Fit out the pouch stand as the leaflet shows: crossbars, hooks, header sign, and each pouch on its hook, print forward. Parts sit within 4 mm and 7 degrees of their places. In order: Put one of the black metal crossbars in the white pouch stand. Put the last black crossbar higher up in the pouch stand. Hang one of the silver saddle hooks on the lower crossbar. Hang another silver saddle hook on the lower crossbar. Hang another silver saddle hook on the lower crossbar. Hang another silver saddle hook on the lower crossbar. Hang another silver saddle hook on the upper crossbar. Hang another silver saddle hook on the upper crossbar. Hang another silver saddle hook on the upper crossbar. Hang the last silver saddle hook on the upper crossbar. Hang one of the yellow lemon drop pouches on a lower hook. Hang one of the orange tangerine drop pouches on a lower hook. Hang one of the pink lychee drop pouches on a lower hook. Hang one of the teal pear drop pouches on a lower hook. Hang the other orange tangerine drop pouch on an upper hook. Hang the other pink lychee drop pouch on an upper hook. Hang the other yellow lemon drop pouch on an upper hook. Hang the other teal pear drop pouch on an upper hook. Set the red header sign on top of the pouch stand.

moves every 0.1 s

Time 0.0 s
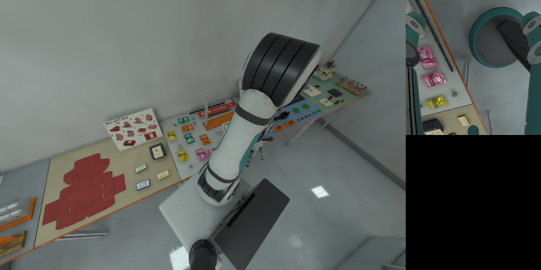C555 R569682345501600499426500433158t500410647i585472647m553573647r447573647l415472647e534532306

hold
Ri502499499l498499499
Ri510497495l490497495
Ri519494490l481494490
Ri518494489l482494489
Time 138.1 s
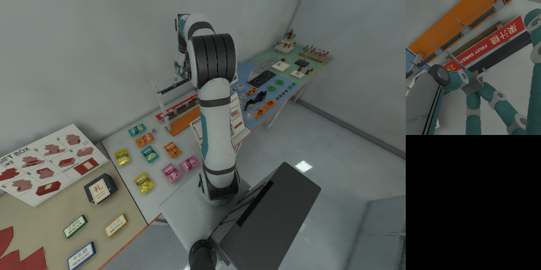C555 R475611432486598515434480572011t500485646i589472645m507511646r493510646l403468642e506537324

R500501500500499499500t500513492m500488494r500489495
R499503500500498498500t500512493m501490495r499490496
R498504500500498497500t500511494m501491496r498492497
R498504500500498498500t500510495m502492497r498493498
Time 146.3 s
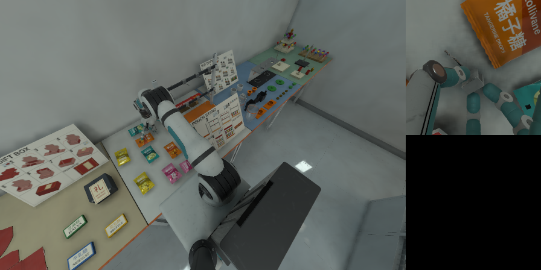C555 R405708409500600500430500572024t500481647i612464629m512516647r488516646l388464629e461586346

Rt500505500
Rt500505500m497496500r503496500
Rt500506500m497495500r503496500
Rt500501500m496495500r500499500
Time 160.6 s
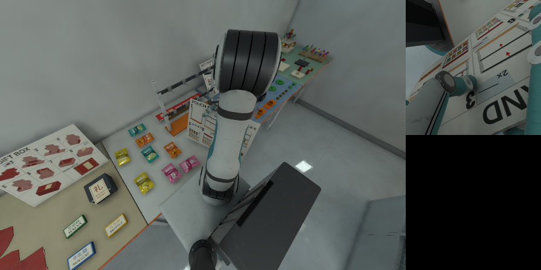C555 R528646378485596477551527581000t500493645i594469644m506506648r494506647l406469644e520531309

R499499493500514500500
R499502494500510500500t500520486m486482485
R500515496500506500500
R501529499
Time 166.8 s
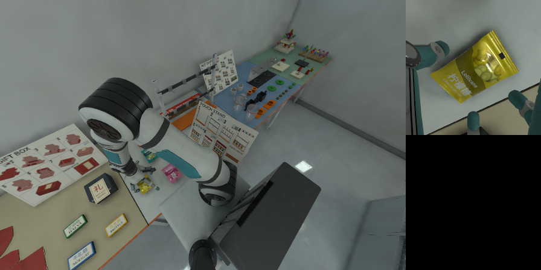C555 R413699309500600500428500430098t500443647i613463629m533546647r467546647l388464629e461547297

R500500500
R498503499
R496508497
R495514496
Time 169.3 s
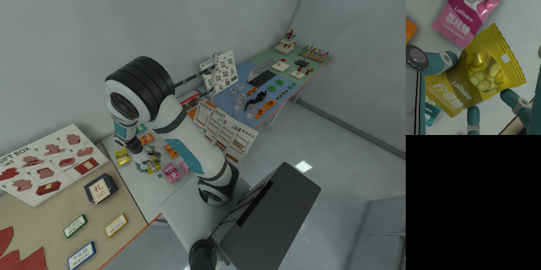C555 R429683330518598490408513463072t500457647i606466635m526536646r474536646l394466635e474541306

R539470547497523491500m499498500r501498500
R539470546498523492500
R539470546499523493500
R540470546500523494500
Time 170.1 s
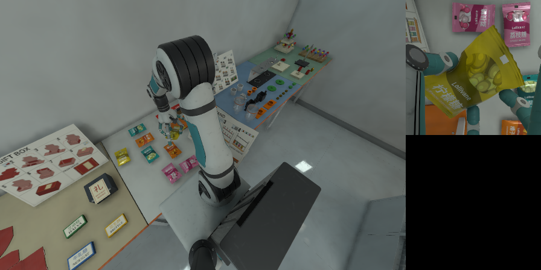C555 R459658366519595474407526524069t500458646i606466635m525535647r475535646l394466635e494536316

R541470545504523500500r501499500
R541471544505523501500t500502500
R542473544506523503500
R543474544506523505500
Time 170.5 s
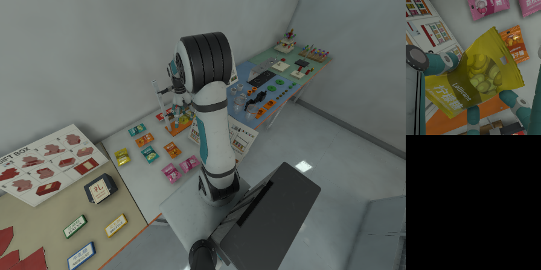C555 R479645387507597475423521560069t500459646i606466635m525535647r475534646l394466635e503535318

R544476545506522508500
R544481545506522511500
R545489546505523516500i501500499l499500499
R546497546504525521500i502500498
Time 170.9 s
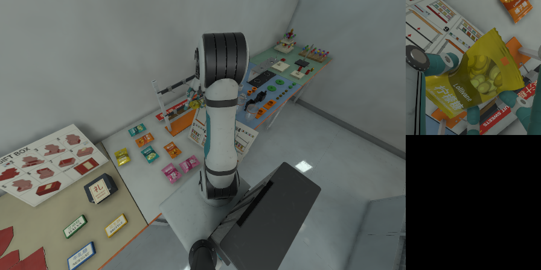C555 R497637407483597484446504584068t500459646i606466635m525535647r475534646l394466635e513537324

R545506544503526525500i502499498l498499498
R541514540504525527500i502499498
R535524534504525528500t500500501i502499499l498499499
R529532528504525529500l498499499
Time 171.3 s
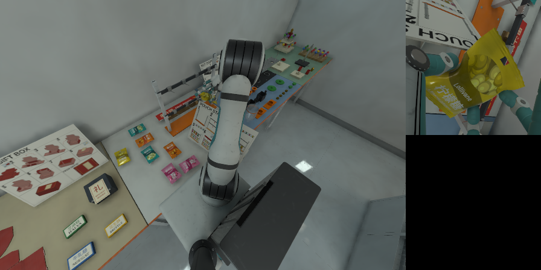C555 R513642425444583502483487598068t500459646i609465633m525535647r475534646l391465633e527545335

R524538523504525529500i501500499
R520542520504526528500t500501499i501500499l499500499
R517545517503528527500m499499500
R515547515502529526500
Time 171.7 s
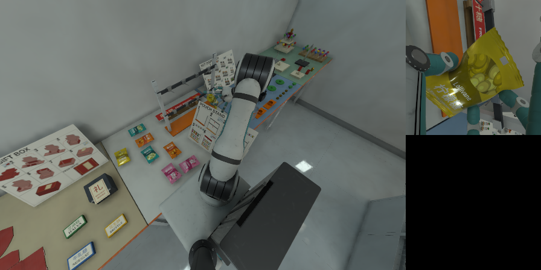C555 R522659436422554531527484595068t500458646i608465634m525535647r475534646l390464632e541558345

R513548516502530524500t500501500
R510548517502530521500
R505543517502527516500
R499534516502521511500
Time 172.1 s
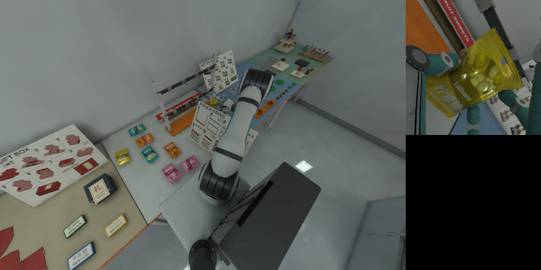C555 R527678445429529565567497574068t500459647i608465634m524534647r475534646l389464631e548574354

R494521512501512506500
R491509508
R492502504
Ri504499497
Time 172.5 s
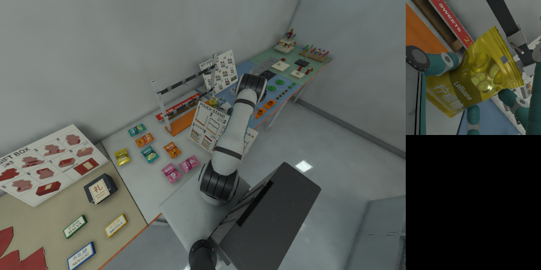C555 R526683450435524572574500567068t500459647i608465634m524534647r475534646l389464631e546580358

R498499498
hold
hold
hold
Ri499500500
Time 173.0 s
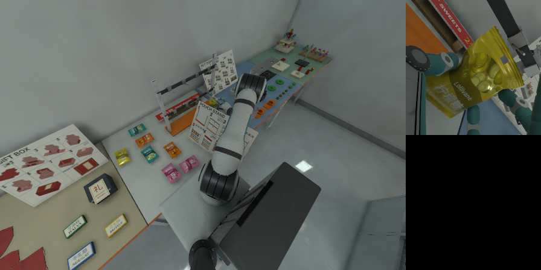C555 R525683450435525572574500567068t500459647i611464631m524534647r475534646l389464631e546580358

hold
hold
R499492504
R498487509
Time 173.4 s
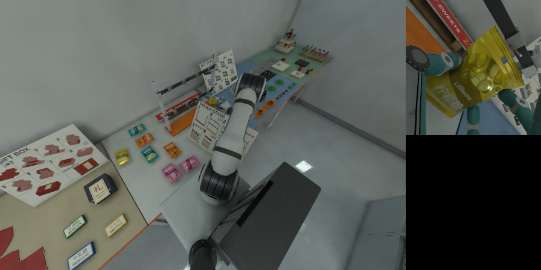C555 R525682451435524572574500567068t500459647i610464631m524534647r475534646l389464631e546579358

R498486509
R498489507
R499493506
R499498505
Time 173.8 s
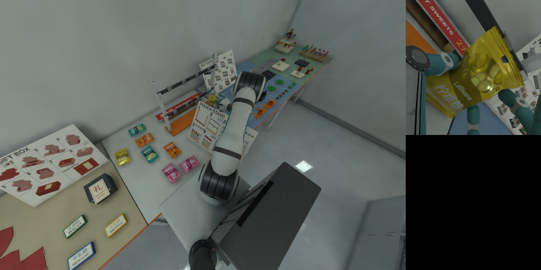C555 R524678455435525572574500567068t500459647i610464631m524534647r475534646l389464631e544577358

R499500504
R499500504
R499500503
R499500503
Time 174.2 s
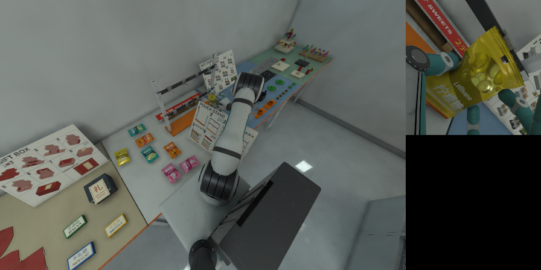C555 R524679457435525572574500567068t500459647i610464631m524534647r475534646l389464631e544579358

R499500503
R498500503
R496500503
R495500504
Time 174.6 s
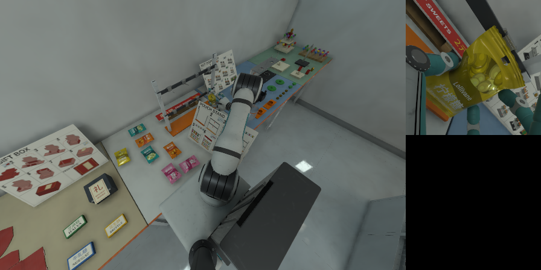C555 R523679459435525572574500567068t500459647i610464631m524534647r475534646l389464631e543580359

R494500505
R492501506
R492502506
R493503506
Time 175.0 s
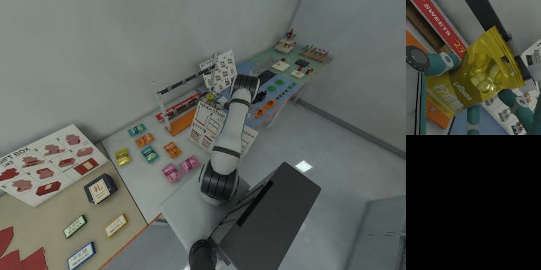C555 R520681462435525572574500567068t500459647i610464631m524534647r475534646l389464631e542582361

R496501504
hold
hold
hold
hold
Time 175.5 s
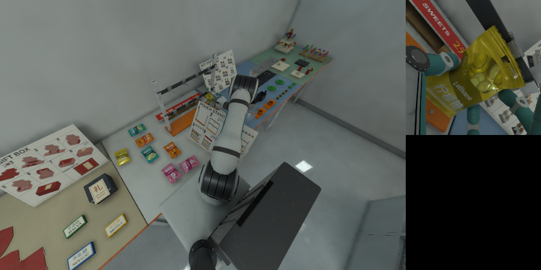C555 R519681463435525572574500567068t500459647i610464631m524534647r475534646l389464631e541583361

R500500499
R500501499m500499500
Rt500498500i501500500m502502500r499502500
Rt500492500m505506500r495506500l499499499
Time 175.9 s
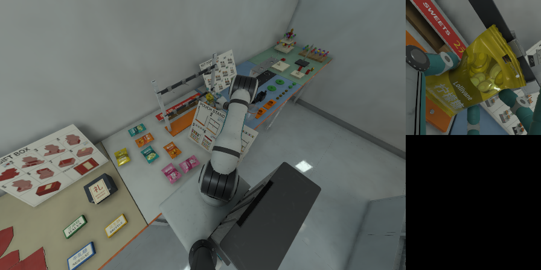C555 R519682463435525572574500567069t500458647i611464631m525535647r475535646l389464631e541583361

Rt500488500i502499499m507509500r493509500l498499498
hold
hold
hold
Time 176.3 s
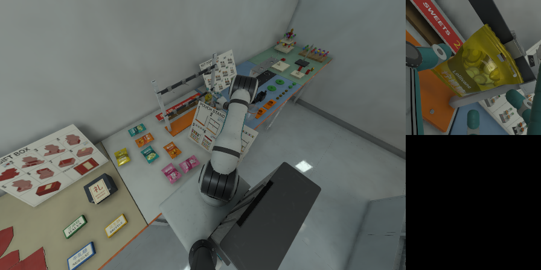C555 R519682463435525572574500567091t500446647i612464630m531543647r469543646l387463629e541583361

hold
R500499498
R503498495
R507496491
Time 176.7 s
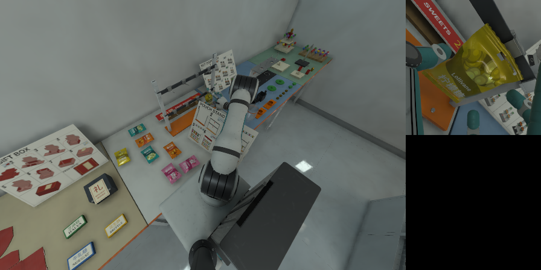C555 R520681462435525572574500567091t500446647i611464631m532543647r468543646l387463629e541583361

R513493484
R519489477499498500500t500502500m499499500r501499500
R521479468494492499500t500505500m497496500r503496500
R519470462488487498500t500508500m495493500r505493500
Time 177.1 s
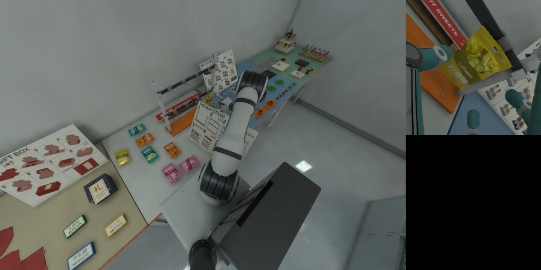C555 R527675451430529566569503572086t500450647i611464631m530541647r470541646l387463629e546576356

R516464459483484494500t500510500m494491500r506491500
R513463459480482491500t500511500m493491500r507491500
R511461459477483487500t500511500m493490500r507491500
R511461459476485483500t500511500m493490500r507491500
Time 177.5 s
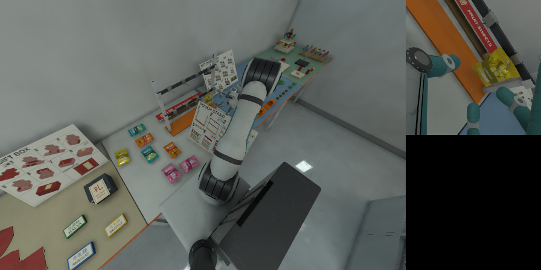C555 R533661432425555536553518583058t500463647i611464631m522530647r478531647l387463629e546560344

R510461459476488480500t500511500m493490500r507490500
R510463458476490477500t500511500m493491500r507490500
R508466457477491474500t500502499m498498499r501498499l501500501
R506470457479491472500t500503499i499500500m498497499r501498499l503501503
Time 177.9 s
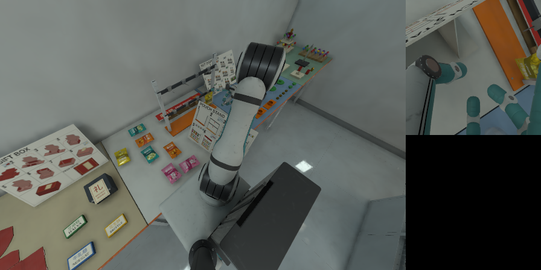C555 R537647414447584503550528582038t500473646i611464631m516522646r484522646l388463629e537545332

R503476453481494471500t500503500i502500498m498497500r501498500l499500500
R502483450482497472500r502497501l499500499
R500489456486501478500r502497500
R500494467490504485500t500502499i502499498m498498499r501499499l501500500
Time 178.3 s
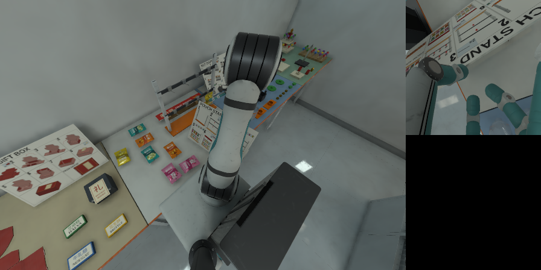C555 R539641395478596482558527577032t500476646i610465632m514519647r485520646l389464631e527536320

R500497482494503492500t500502499i501499499m498498499r501499499l501500500
Rt500501500i503499497m499499500l497499498
Rt500501500i502499498m499499500r501499500l497499497
Ri500500499l498500498
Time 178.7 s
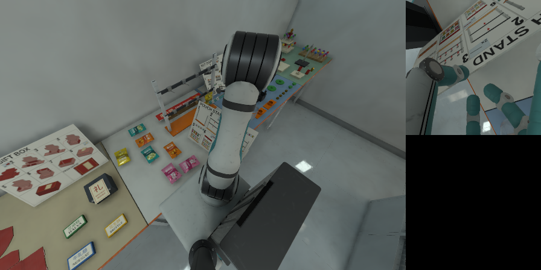C555 R539641392482596479561528574029t500478646i610464631m513518646r486519646l390464631e525535318

Rt500499501i503499497m501501500r500500501l497499498
Rr500500501
R499504497i503499498
R497512496i504499497
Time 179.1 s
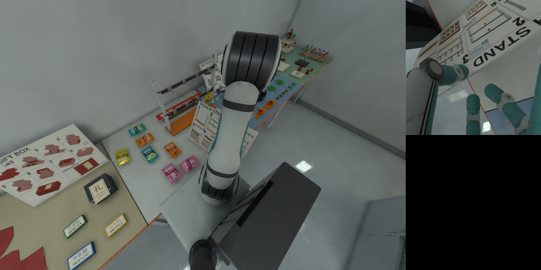C555 R539642391482596479561528575030t500477647i611464631m513519646r486519647l388463630e525535318

R494520494500499499500i502499498
R493524492
R492526489
R491527487
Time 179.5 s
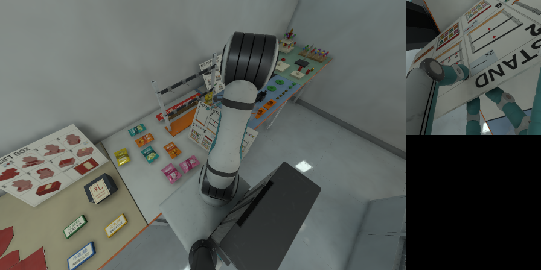C555 R536653388483596478560527575030t500477647i613463629m513519646r486519647l388464630e525536320

R491525487
R492519490
R495512493t500504500m498498500r502497500
Rt500506500m497496500r503496500
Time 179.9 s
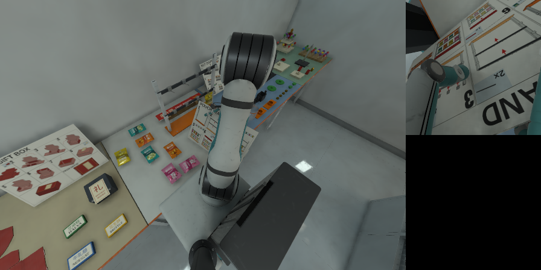C555 R533661384484596478560527575027t500479647i613463629m513518646r487517647l388464630e524536321

Rt500506500r503496500
Rt500506500m497496500r503495500
Rt500506500m497496500r503495500
Rt500506500m497496500r504495500
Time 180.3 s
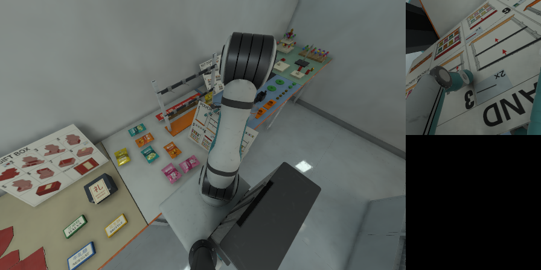C555 R533661384483596478560527575014t500487647i613463629m509513647r491512647l388464630e524536321

Rt500506500m497496500r504495500
Rt500506500m497496500r504495500
Rt500501499m497495500r504495499
Rm497495500r505494501
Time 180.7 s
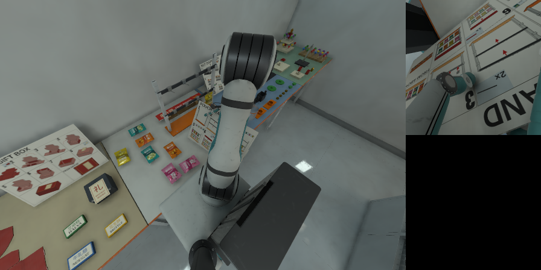C555 R533661384483596478560527575005t500490647i613463629m507509648r494508648l388464630e524536321

R498498497m495494501r504496501
R494495492t500503499m495494501r503497497
R490491487t500511495i498501502m493492493r508491491l501500500
R488488484t500519488i496502504m488486485r513485485l503501503
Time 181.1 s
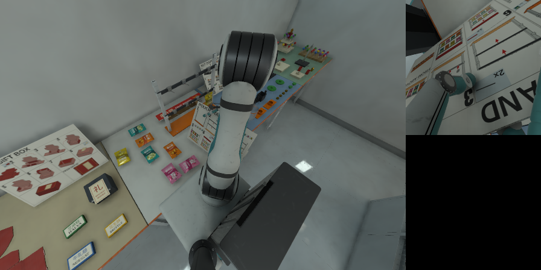C555 R531659381483596478560527575001t500491647i613463629m506506650r494506649l389464631e523535318

R489485486t500523483i493503506m485483480r515481482l506502505
R494484492i493502506m485483482l506502505
R501487499500502501500t500521485i494502505r515479486l506502505
R510493505500506501500i494502505m485482484l506502504
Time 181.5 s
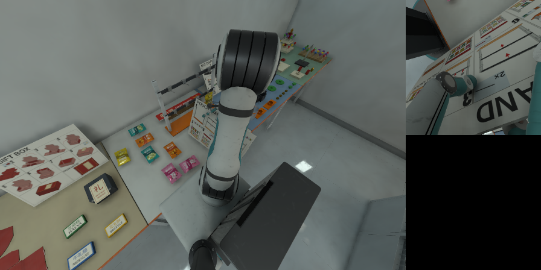C555 R529653378483596479562527574000t500493646i604466637m507506647r495506648l397466638e521532312

R518497510500511500500l504501503
R524499514500514500500m486483485r515479484
R528499516500516500500
R529499517500517500500i499500501m486484485r516479482l499500499
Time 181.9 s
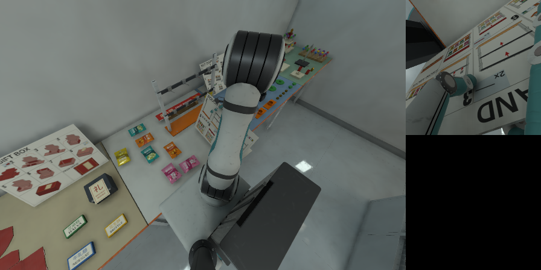C555 R539653385479596483576527559000t500493646i601467640m507506647r496505649l400467640e525534315

R529499517500517500500
R528499517500517500500
R525499515500515500500t500522484m486485487l503501502
R520499512500512500500
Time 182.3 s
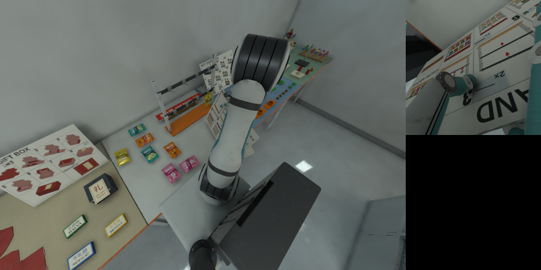C555 R549653391475596488587528541000t500493646i600467640m507506647r496505649l401468640e531537321

R513500507501508500500
R506503502i499500500m485483485r516478482
R503506500
R504508501i498501501
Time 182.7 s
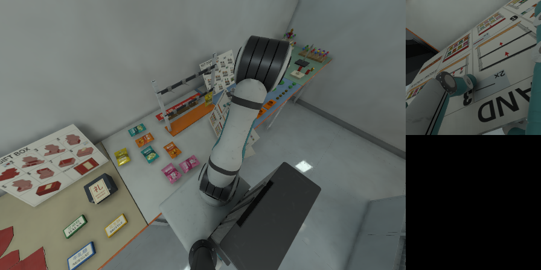C555 R553656394474596490590528535000t500493646i598468641m507506647r496505649l404469642e533539323

R508509503i496502503
R513508504i495502503
R515508505
R514507505i499500500m485483484r516477481
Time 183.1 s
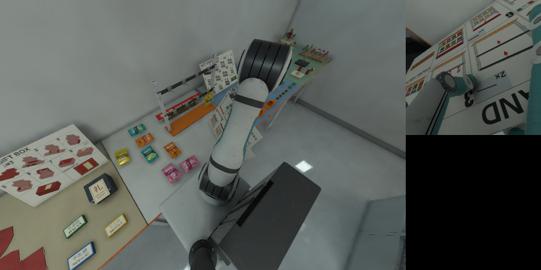C555 R559660396474596490589528535000t500493646i593470644m507506647r496505649l404469642e536541327

R510506503t500512493m492491493r509488492
Rt500499500i502499499m500499500r500499500
Rm500501500r499501498
R500502499m500501500r500501498
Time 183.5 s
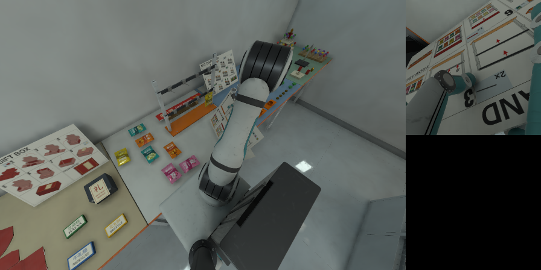C555 R561660397474596490590528535003t500490647i596469642m508507648r494506649l404469642e538543328

Rt500500499m500501499r500501498
Rt500500499m501501499r500501499
Rt500496499i501500500m502504499r498504499l499500499
Rt500491500i509497494m503506500r495508499l491497494
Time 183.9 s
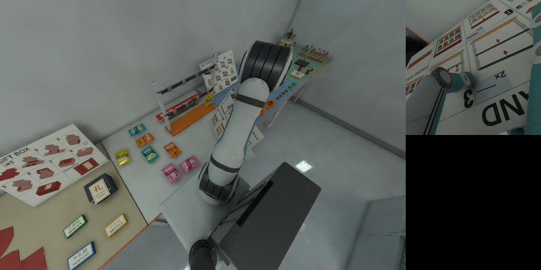C555 R561661397474596490590528535006t500488646i596469642m509508647r493507647l404469642e538543328

Rt500487500i512496491m504508500r494510499l488496491
Rt500489500i510497492m504508500r494509500l488496490
Rt500496500m503506500l493498494
Rl493498494
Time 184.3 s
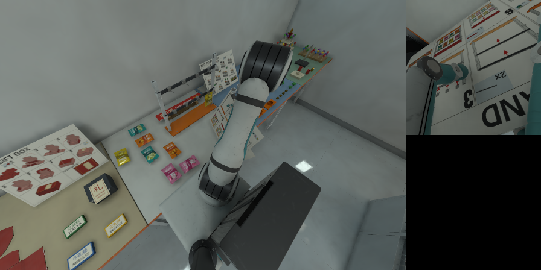C555 R561661397474596490590528535029t500476646i606466636m513518647r487518647l393465634e538543328

Rt500501501
hold
Ri504499497l498499498
hold
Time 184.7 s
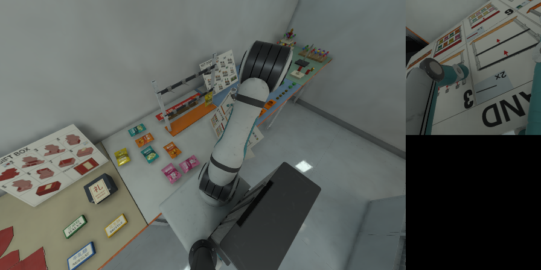C555 R561661397474596490590527535030t500477647i608465634m514519647r486518647l388464630e538543328

Ri504499497
Ri505498496l499500499
hold
R501497499
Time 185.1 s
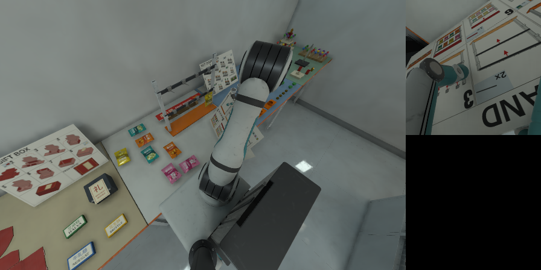C555 R561661396474596490590528535030t500477647i612464630m514519647r486518647l388464630e538543328

R503492500
R507483502
R511472504
R513460505499498499500t500497500m502502500r499503500
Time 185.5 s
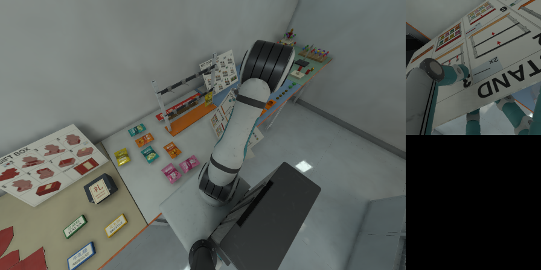C555 R564652398475596490589527535030t500477647i613463629m514519647r486518647l389464631e538542327

R511451506499494499500t500494500m504505500r497506500l498499498
R495456504498485497500t500491500m506508500r495508500
R469474498495474495500t500490500m506509500r493509500
R446492493492467494500t500489500m507510500r493509500
